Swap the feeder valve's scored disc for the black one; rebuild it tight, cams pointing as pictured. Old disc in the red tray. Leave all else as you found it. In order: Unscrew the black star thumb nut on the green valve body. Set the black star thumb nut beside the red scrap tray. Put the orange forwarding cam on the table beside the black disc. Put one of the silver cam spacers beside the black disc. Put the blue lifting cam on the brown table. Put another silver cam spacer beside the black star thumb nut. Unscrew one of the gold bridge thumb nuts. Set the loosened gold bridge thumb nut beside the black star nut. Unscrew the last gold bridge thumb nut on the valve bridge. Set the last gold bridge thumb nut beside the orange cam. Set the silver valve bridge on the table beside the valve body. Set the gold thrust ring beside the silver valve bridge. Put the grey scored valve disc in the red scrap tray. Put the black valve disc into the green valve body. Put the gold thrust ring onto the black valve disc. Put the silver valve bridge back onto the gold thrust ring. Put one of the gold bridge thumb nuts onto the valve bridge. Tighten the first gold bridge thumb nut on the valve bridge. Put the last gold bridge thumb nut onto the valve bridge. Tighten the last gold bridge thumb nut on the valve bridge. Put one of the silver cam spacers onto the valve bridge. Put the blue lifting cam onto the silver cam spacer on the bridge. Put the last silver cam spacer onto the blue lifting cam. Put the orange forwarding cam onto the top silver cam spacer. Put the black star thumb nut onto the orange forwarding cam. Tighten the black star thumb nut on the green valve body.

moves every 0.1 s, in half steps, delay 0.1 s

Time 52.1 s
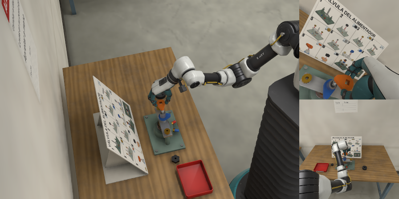C548 R498837558500600500400500495032t515524624i524571625m506571625r490543556l478542551e589825586

R477518595498518500500
R477536595498518502500
R478550589500518502500
R480568576500518502500
R482578566500520502500t502527491
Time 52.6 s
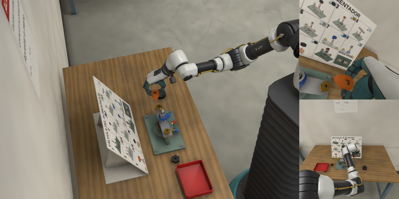C548 R491848581499600499401500510032t515524624i524571625m506571625r490543556l478542551e591819604

R488590551500520502500
R492598538500520502500
R496602523500518502500
R498596512500516502500
R500580502500510502500
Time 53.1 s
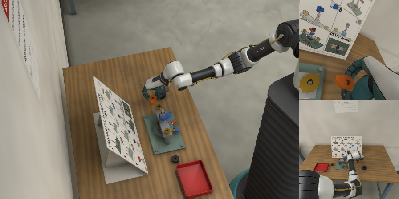C548 R489872590499600499404499527032t515524624i524571625m506571625r490543556l478542551e593823598

R502562498
R501540496
R504522497
R504508497
hold
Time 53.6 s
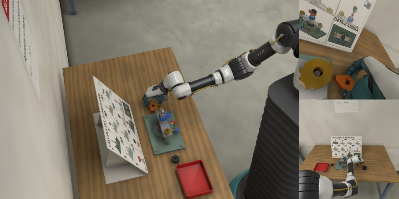C548 R489883590498600499404498528032t515524624i524571625m506571625r490543556l478542551e593825593

hold
R502498500
hold
Rt501514497i499492499m500493498
Rt500501500i500500501m500499500
Rt500498500i500502500m500502500
Rt500496500i500504500m500504500
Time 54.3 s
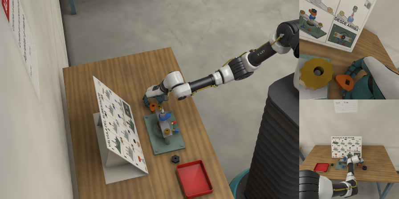C548 R489883590498600499404499528035t515522624i524573626m506572625r490543556l478542551e593825593

R502492498t500489500i500510499m500510500r500499502l500499501
R502478498t500488500i500510499m500511500r500497503l501498505
R502452498500502500500i500505500m500506500r500499505l500499504
R503424495500504500500t500497500m500501500r500499503l501498504
R505404483500508500500t500507500i500495500m500495500r500499507l501499505
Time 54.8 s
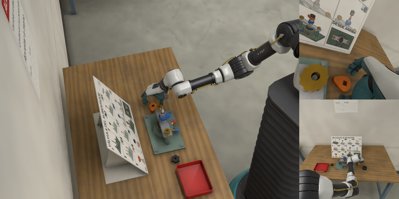C548 R489875590498600499405499530057t515510624i524582625m506582625r490541560l478540555e593824596

R510392464502512500500i500495500r500499506l501499505
R517396443502514498500i500495500m500495500
R522402424502514498500t500504500i500495500m501495500
R526414411500516498500t500501500i500499500m500499500
R529426400500516498500t501511498i500495499m500495498r500500498l500501498
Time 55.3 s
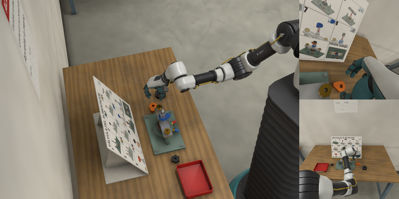C548 R493851576499600500409499540042t515519624i524575625m506575625r490540566l479539560e591825589

R532440394500516498500t501503500i500498500m500498500r500500499l500500499
R532454394502514498500t501512498i499493499m500493498r500500498l500500498
R529468404502512498500t500501500i500499500m500499500r500500501l500500501
R524484421502510500500t499496501i500501500m500501501
R516508449500508500500
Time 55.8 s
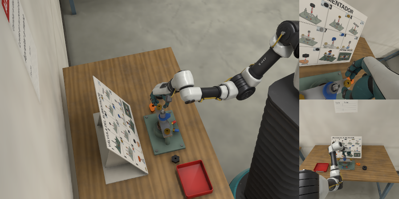C548 R500842552499600501414499551030t515526623i523571625m506572624r490540565l478539559e591828562

R508534476
R503540495
R504534499
R504518497
hold
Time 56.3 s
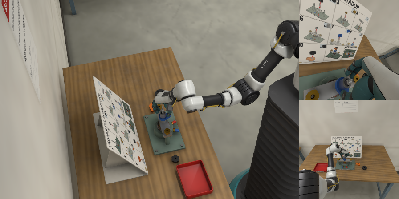C548 R501850550500600500415500552037t515521624i524573625m506573626r490540566l478539559e594829559

R502498498
hold
hold
Rt500506500i500495500m500494500
R500496500t500512500i500489500m500488500
Ri500489500
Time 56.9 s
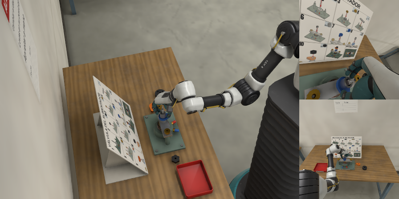C548 R501850549500600500415500552032t515524624i524570625m506570626r490540566l478539559e594829559

Rt501504499i500499500m500498499
Rt502510497i499499499m500498498r500500498l501500498
R502494500t502518494i499495498m500494496r500500497
R502482500t502521493i499492497m500492496l501500497
R502466500i499491498m500491497r500500497
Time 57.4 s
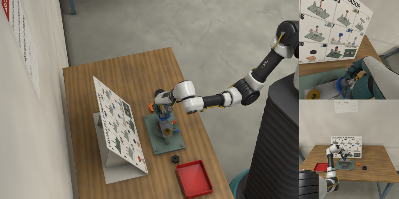C548 R501850549500600500415500552019t515530624i523565625m506564624r490540564l479539558e594829559

R500446500r500500497l500500498
R500434500l500500498
R500438500r500500497l500500498
R502452500t502519494i499491497l501501498
R504474499
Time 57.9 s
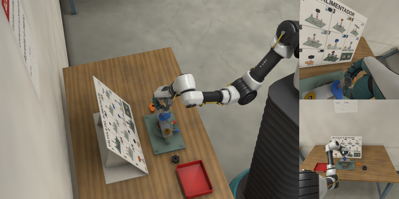C548 R500838550500600500415500552018t515531624i523565625m507564625r490540560l479539554e589826558

R504486497r500501498l500501498
hold
hold
Rr499501498l500501499
R503496506
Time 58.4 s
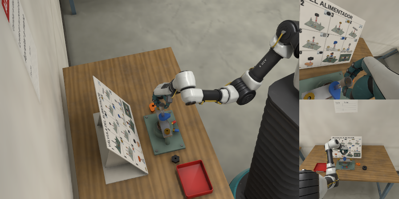C548 R500836549500600500415500552018t515531624i524564625m507564625r490541557l479541552e589826558

R505494517500502500500
R508492537500504500500r500502499l500500499
R511492559500506500500
R515500579500510502500
R517514594502512502500
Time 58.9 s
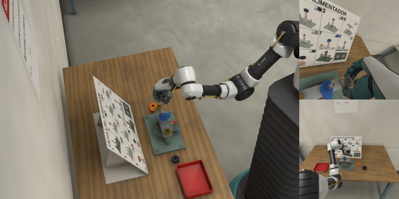C548 R502836561499600500417499556018t515531624i524564625m507564625r490543556l478541551e589827569

R518528598502512502500
R517544596500512502500
R517560584500512502500
R516572574502512502500
R511584559502512502500
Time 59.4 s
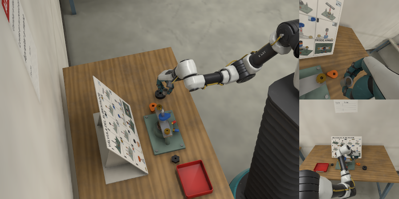C548 R505849584498600501423498564018t515531624i524565625m507564625r490543556l478541551e597827594

R508594547500514502500
R507600531500514502500
R505598517502512502500
R505592507502508500500
R502572502
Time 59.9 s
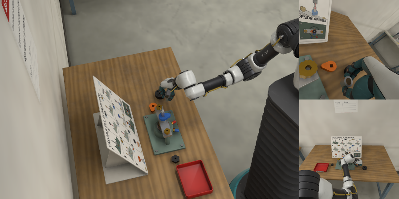C548 R507873591498600502431497572018t515531624i524565625m507564625r490543556l478541551e603830594

R500550500500502502500
R502530498
R502514500
hold
R502500500
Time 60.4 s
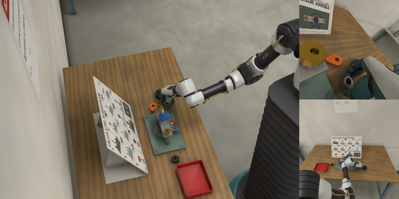C548 R507882592497600503431496572018t515531624i524565625m507564625r490543556l478541551e604831591

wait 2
Rt502514496i499492498m499494498
Rt501505499i500497499m500498499
Rt500499500i500501500m500501500
R502496498t500497500i500503500m500503500
R502484498t500495500i500505500m500505500
R502466498t500498500i500502500m500502500r500499502l500499501
R503438495500504500500t500492500i500507500m500508500
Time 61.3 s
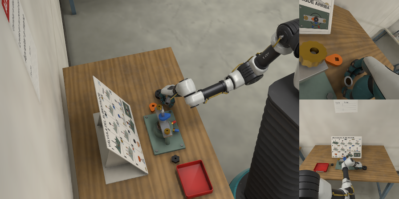C548 R507880592498600503431496573026t515527624i524569625m506568625r490543556l478541551e604831592

R509418491500508500500t500488500i500510500m500511500r500498506l501498505
R519402477500512498500r500499504l501499504
R530396461498516498500m500506500
R531402440498518498500t500497500r500498503l500500502
R526412421500520498500r500498504
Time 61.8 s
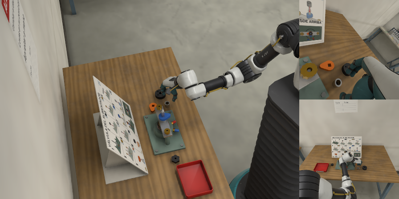C548 R511859587498600502438497579049t515515624i524579625m507579625r490541561l478540555e602830590

R512426407500520498500l500500502
R494436396500518498500r500500502
R473450393498518498500r500501501l501500502
R459462395498518498500r500501501
R451476411498516498500
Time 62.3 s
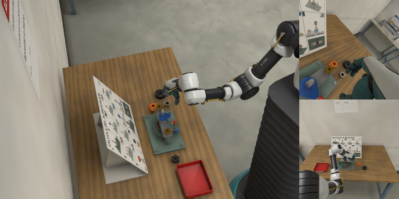C548 R510843563499600501452499588050t515514624i524579625m507580625r490540565l479539558e591827559

R454490430500514498500l500500501
R467510457
R482526475498504500500
R494544491
R501552496
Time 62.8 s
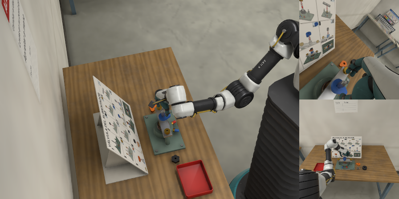C548 R501846550501600500460500592050t515514624i524579625m507580625r490540566l479539559e585821549

R504544499
R504528497
R502512498
hold
hold
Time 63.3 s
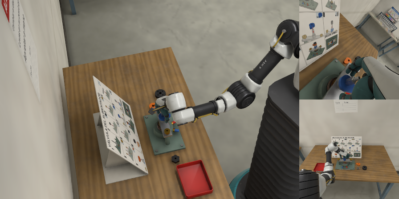C548 R501854549500600500460500591050t515514624i524579625m507580625r490540566l479539559e586822549

hold
R502494502t500512500i499488500m500488500
hold
R502494500t500508500i500493500m500492500
Rt501506499i500499499m500500499
Rt502517496i499494498m499495497r500500497l500500498
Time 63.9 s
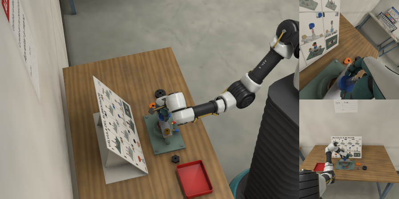C548 R501854550500600500460500591035t515521625i524571626m507571626r490540566l479539559e586822550

R502494498t503527492i498488497m499490496l501500497
R502484500m499489496r500500497
R502472500t502527492i498485497m500487496r500500497l501501498
R502456502r500500497l501501498
R502444502i499485496l500500498
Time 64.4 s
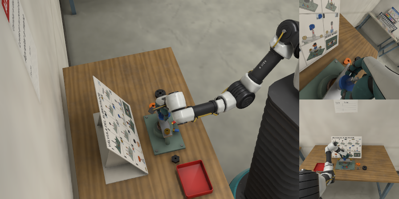C548 R501851549500600500459500591032t515523624i523571625m506571625r490540562l479540556e585822549

R504438499r500500497l500500498
R502438500
R502448500t503528491r500501497l500501498
R504464499
R504478497
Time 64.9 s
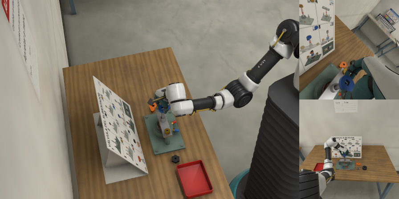C548 R501838550500600500460500591032t514523624i524570625m506570625r490541558l479541553e582819548

Rr499501499l500501498
hold
hold
Rr500501499
R504496501
R506494513
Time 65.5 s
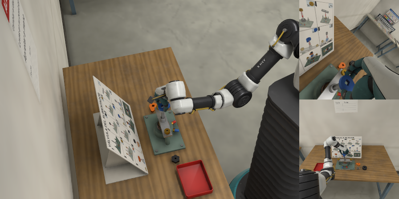C548 R501837549500600500460500591032t514523624i524570625m506570625r490542556l478542551e582819548

R511492529
R511492555502496500500
R508496578502494500500
R511510597500494500500
R519526604500494500500
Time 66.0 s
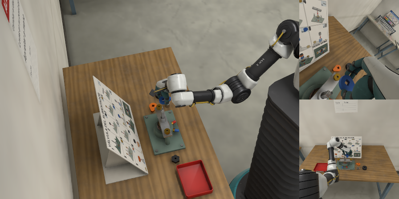C548 R502837565500600500457500590032t514523624i524570625m506570625r490542556l478542551e583823562

R532540600500492500500
R545550592500492500500
R558560582502492500500
R562568571502492500500
R562576559500492500500
